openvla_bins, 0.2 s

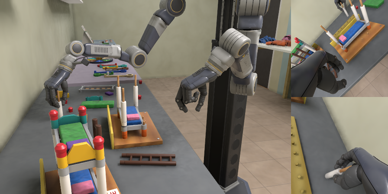R -354 27 1037, 1 95 32, -61 26 -75, 12, tips 15 31 124, 24 58 125, 6 59 125, -10 40 65, -22 39 59. L 150 34 823, 1 95 32, 100 -1 -2, 25, tips 15 -27 124, 23 -67 126, 7 -67 125, -10 -40 66, -21 -39 59. Base. Camera 426, -1 -95 -32

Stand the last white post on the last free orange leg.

128 127 128 128 128 128 0 129 138 124 127 123 126 127 124 126 128 129 125 129 129 126 128 128 128 128 128 128 67 128 128 128 128 128 128 128 128 128 128 128 128 128 128 128 128 128 128
